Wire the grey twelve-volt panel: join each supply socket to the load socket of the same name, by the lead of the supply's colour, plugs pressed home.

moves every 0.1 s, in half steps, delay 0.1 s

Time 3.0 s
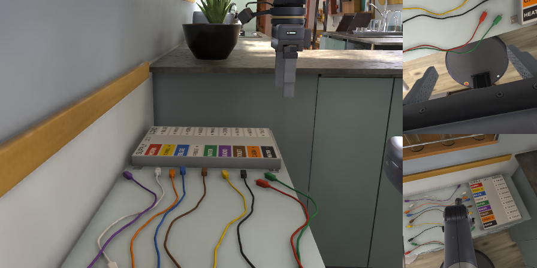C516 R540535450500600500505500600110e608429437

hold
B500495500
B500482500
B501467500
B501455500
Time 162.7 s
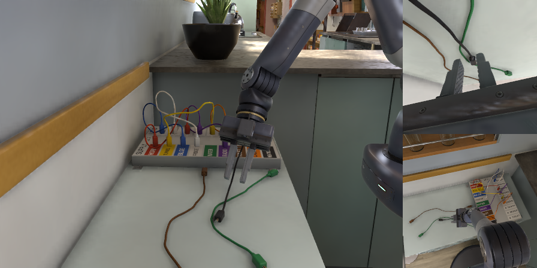C516 R515582442473578443595513473023e568460471

R490504483471504492500
R497502492482502496500
hold
hold
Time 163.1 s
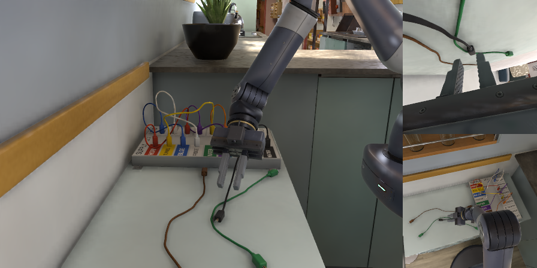C516 R512583438476565428595501468023e560468475

R502498500
hold
R499500496
R498500488
R493502473
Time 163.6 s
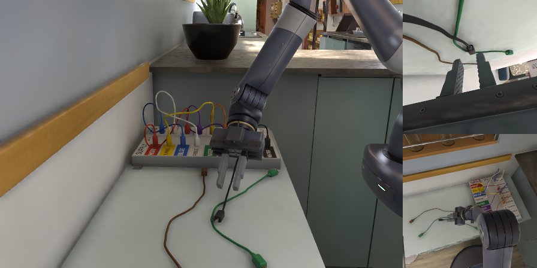C516 R512583437476564427595500468023e560468475

R487504458
R486510452
R486516454
R488522464
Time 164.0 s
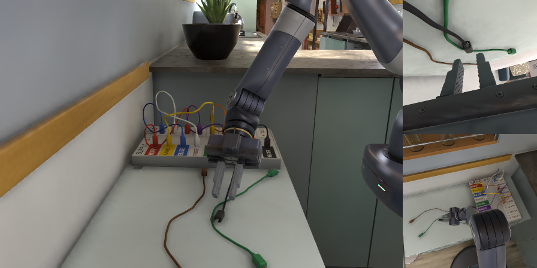C516 R509585428476564427595500468023e558469470

R493526477
R497522490
R500516498
hold
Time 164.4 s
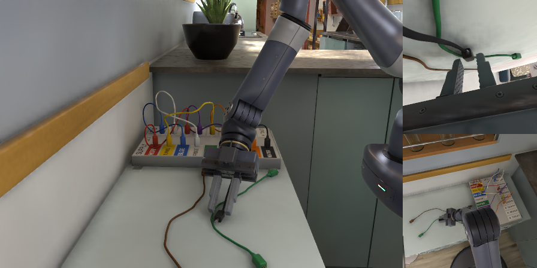C516 R507590423476564427595500468023e554474466

hold
R502498502500500500477
hold
hold
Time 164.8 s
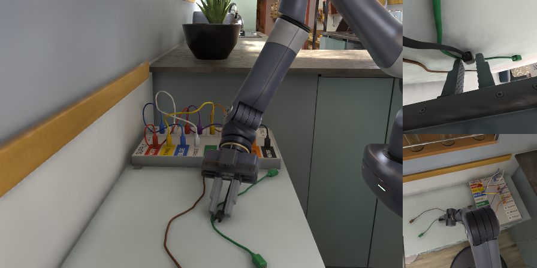C516 R507591424476564427595500469016e553475466

hold
hold
hold
R500486500
R502470500500500502500
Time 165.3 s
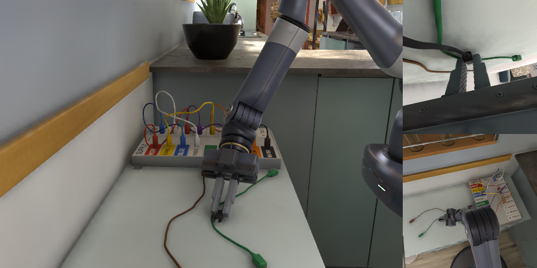C516 R507591424476564427595500468013e553475466

R503446504503496504500
R504424515507492511500
R507410541511486524500
R512404566518478535500
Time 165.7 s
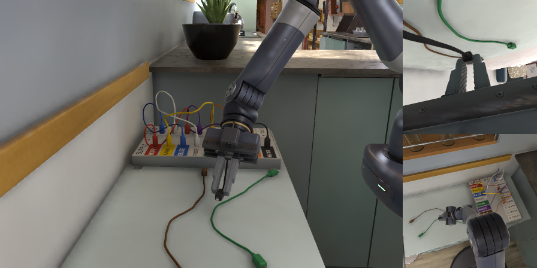C516 R508577426474565429596508473013e561466466

R516408583523472541500
R516414593527468542500
R516422597527468540500
R518426599527468540500
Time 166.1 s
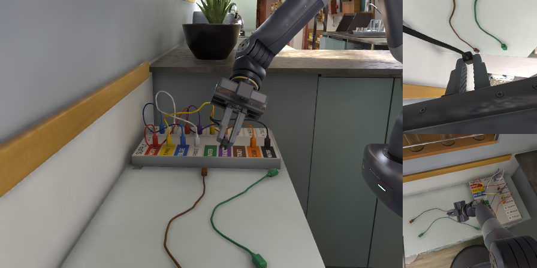C516 R511558445468569435592540497013e579453472

R519430603527468540500
R519434605529468538500
R521438607531466538500
R524444612531466538500
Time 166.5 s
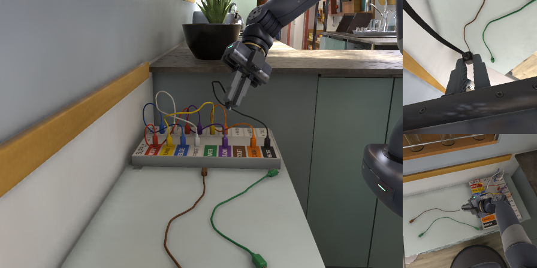C516 R515543467462572441573562529013e595447476

R528452616532466536500
R530462617534466535500
R529468619536464533500
R533476621536464533500
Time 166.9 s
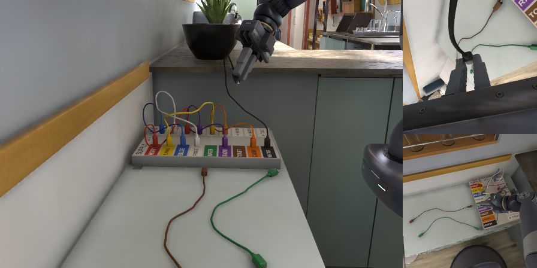C516 R521533492456574449543567560013e603445479

R535486621534464531500
R537494624536464531500
R537502624539464529500
R537510620539464527500
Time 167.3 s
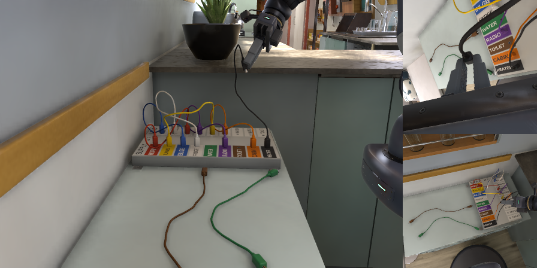C516 R529530519451576457509554584013e605446485

R537526618539464527500
R534544611539464525500
R527572590539464523500
R516598563540464521500
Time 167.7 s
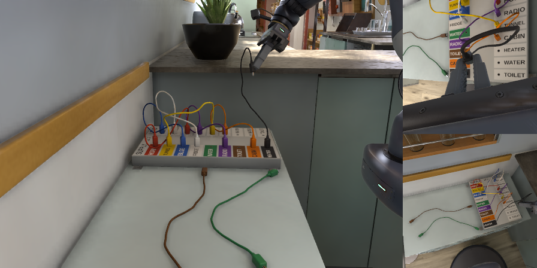C516 R536537543447577466476525594013e604450498

R502616529534470518500
R492622501525480513500
R480618485515490506500
R470606480506496503500
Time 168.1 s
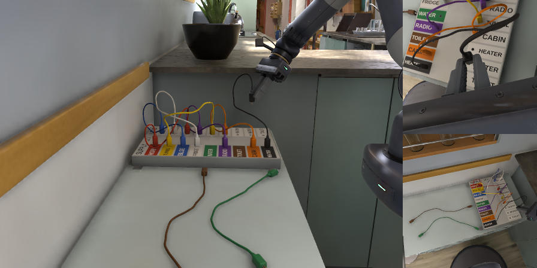C516 R536562549443577472457501590013e600457510

R463580477
R461552477
R468530482
R479516489
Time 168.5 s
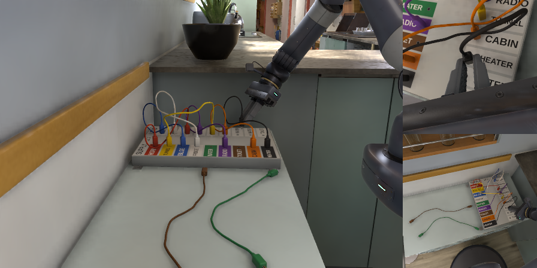C516 R528578544443578472456500590013e591465516

R491504495
hold
hold
hold
R500506498
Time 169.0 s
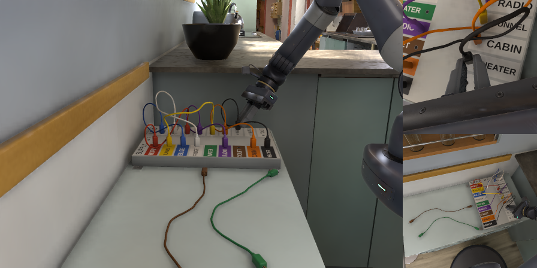C516 R526579543443578472456500590013e589467517

R500512500
R500514500
R502512500
R502512498
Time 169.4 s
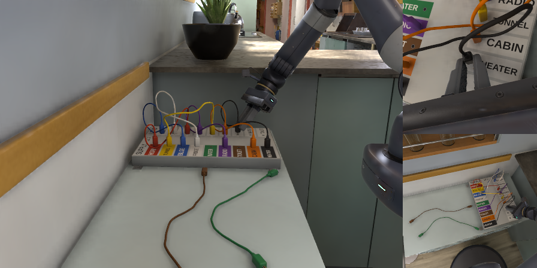C516 R526581543443577472456500590013e588468518

R502516498
R502514498
hold
hold
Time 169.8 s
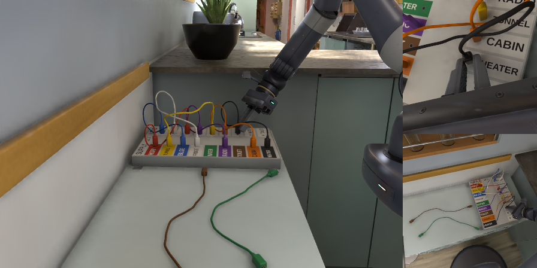C516 R526582543442577472456499590013e588469519

R502516498
R502520498
R502518498
R502518498
hold
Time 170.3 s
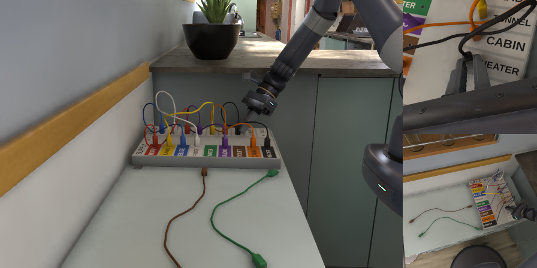C516 R526583543442576472456499590013e588470519

hold
R500512498
R500506498
R500502498
R500498498
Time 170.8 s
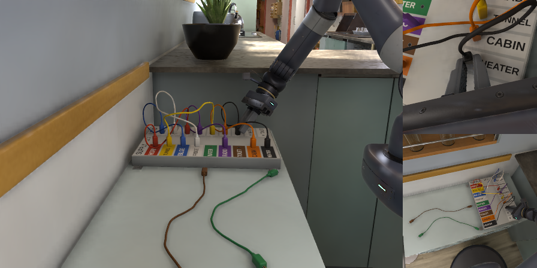C516 R526583543442577472456499590013e588470519

hold
hold
hold
hold
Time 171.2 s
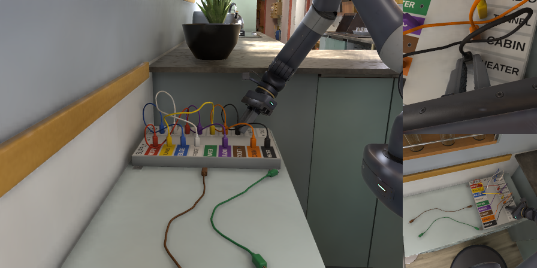C516 R526583543443578473456500590013e588469519

hold
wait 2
R500498500500500500510
R500498500500500500505
hold
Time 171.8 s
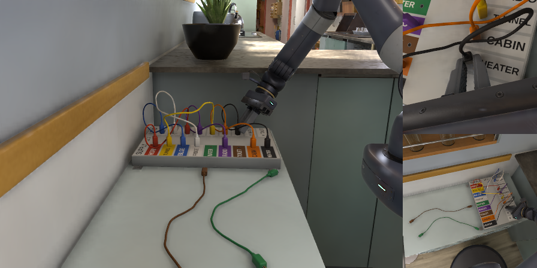C516 R526583543443578473456500590014e588469519

hold
hold
R508494501502500498500
R517484506503500494500
R530466514
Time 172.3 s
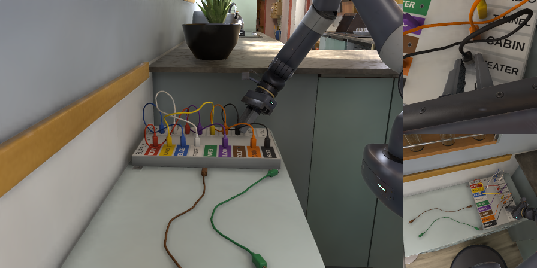C516 R527583543444578473456499590018e588469518

R544448522
R550424522502500500500
R546400520504498499505
R534388514511498489500
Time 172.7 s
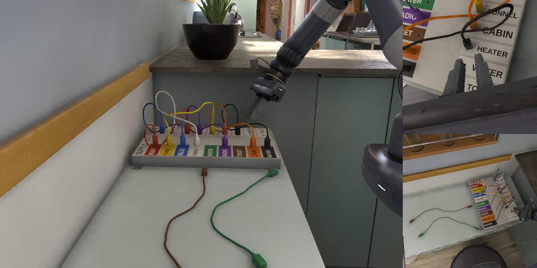C516 R535571547445579474456499590018e596462514

R523382509521498480500
R512386483526496473500
R504398454526496471500
R498422421526496471500
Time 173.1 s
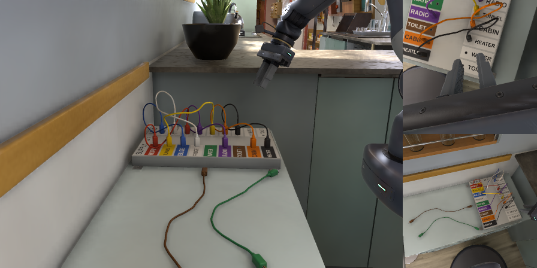C516 R541547548456589484454493588023e604450497

R493448398526494471500
R488474386524494471500
R487490379524496469500
R487504381522496469500
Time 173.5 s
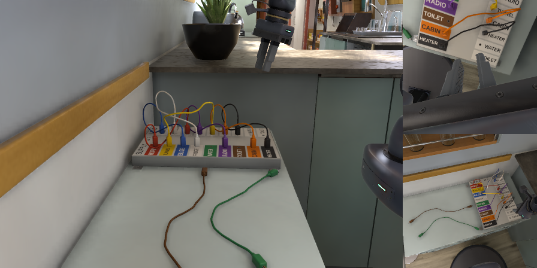C516 R539534527477597502448486584023e611443475

R487512381522494469500
R487524383520494468500
R488538388520496468500
R489560398520496468500
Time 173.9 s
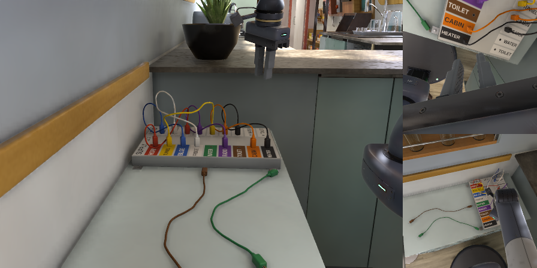C516 R537537501500598519441485580023e609442468

R491578410520496468500
R495594429518496466500
R497606445518496466500
R499608462516498466500
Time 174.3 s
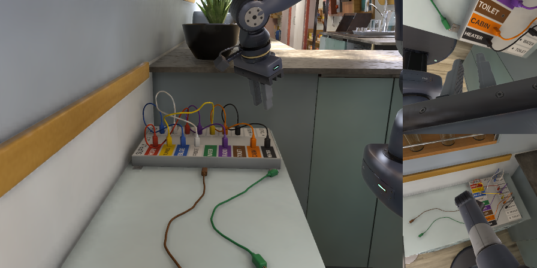C516 R535553481523591535435488575023e588448463

R500604468516498466500
R501588476516496466500
R502572482516496468500
R503548488511498473500
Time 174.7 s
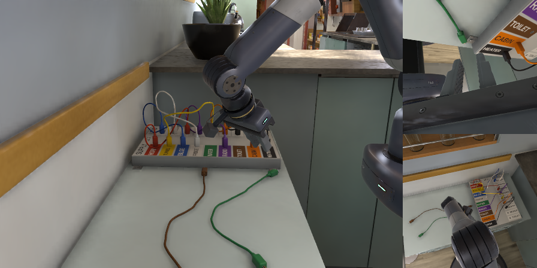C516 R535575474545576547431495573023e562466455

R503530494508500481500
R502514498505500491500
hold
hold
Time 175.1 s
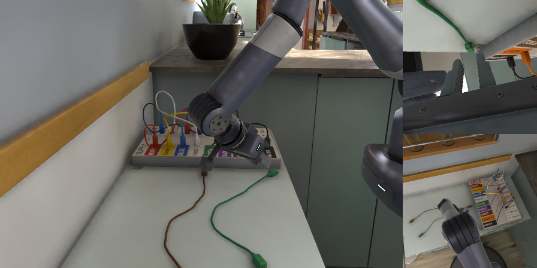C516 R535583472555564553431500572023e552477451

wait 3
R502498502
hold
hold
R507500507
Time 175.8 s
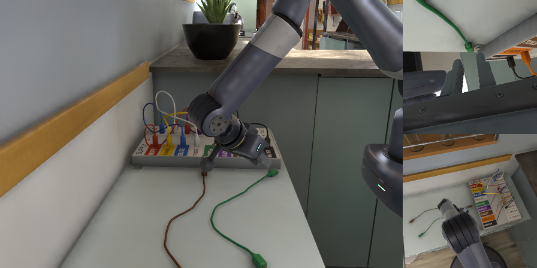C516 R535583472555564553430500572023e552477451

R516502516
R531508528
R538516535498498500500
R530526530
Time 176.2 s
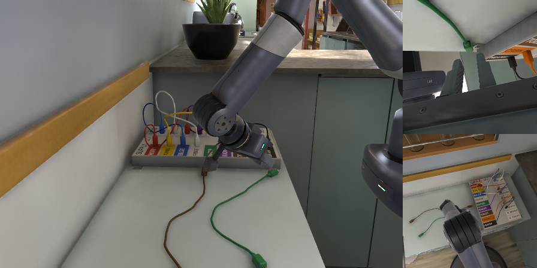C516 R539584475555564553431500572023e553476453

R520530519
R511524509
R505516505
R502508502
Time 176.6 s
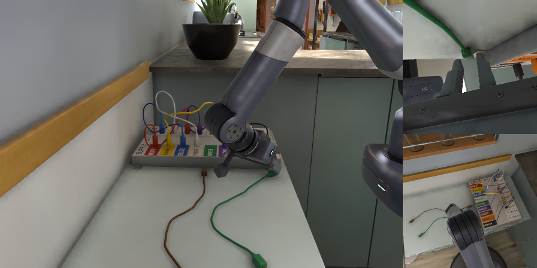C516 R543590480555565553430501571023e551478455

hold
hold
R502498500500500502477
hold
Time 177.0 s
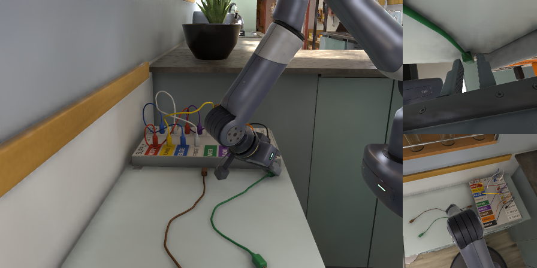C516 R543591480555565553430501571023e550479455

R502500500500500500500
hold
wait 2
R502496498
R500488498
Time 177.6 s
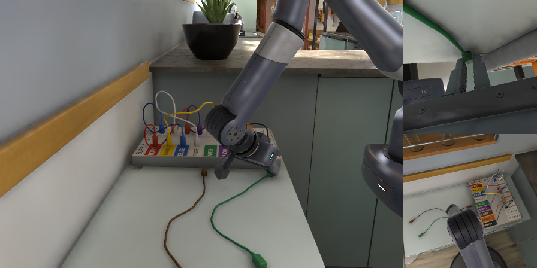C516 R543591480555565553430501571013e551478455

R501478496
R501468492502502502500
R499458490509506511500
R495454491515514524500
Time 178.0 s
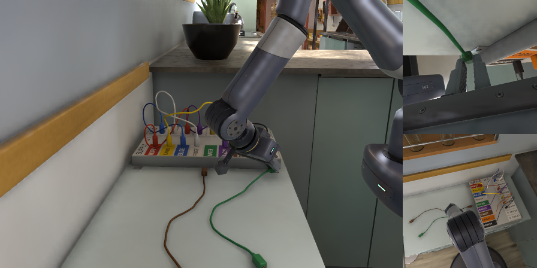C516 R543587479554565553430500572014e553475454

R484454498525524541500
R473460507531532554500
R464472516532536563500
R459484523530540564500
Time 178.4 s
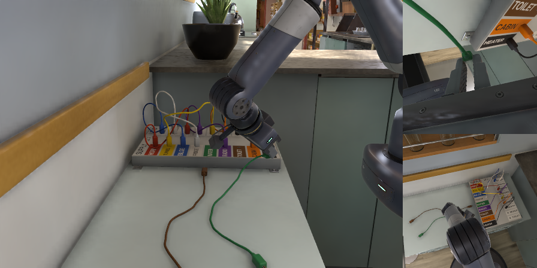C516 R540577478544570556448469579013e561467454

R456494527526542566500
R456498529524542568500
R456500529519542569500
R456502529515542569500
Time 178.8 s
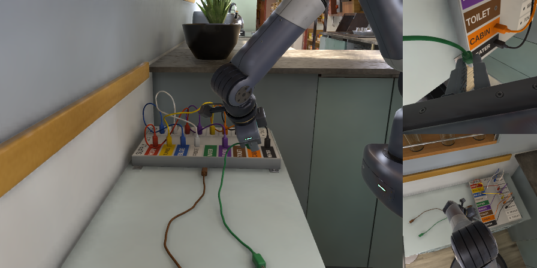C516 R530575483526575560497438579013e564463456

R456502529512542568500
R458504531508544567500
R460504531503544569500
R461504533501544569500
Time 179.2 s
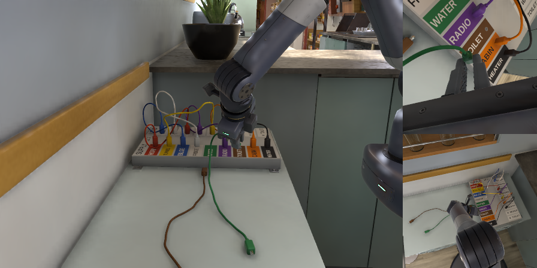C516 R520576490507578562552444565013e566462459

R463504534497544568500
R465504538494544566500
R469504540493534554500
R474504543493524537500
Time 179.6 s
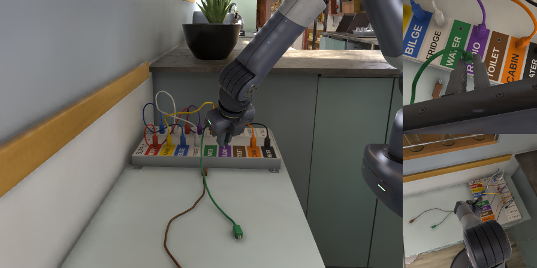C516 R511577497488578561590483540013e566462463

R480504544495512520500
R485504542
R487504537
R492502529
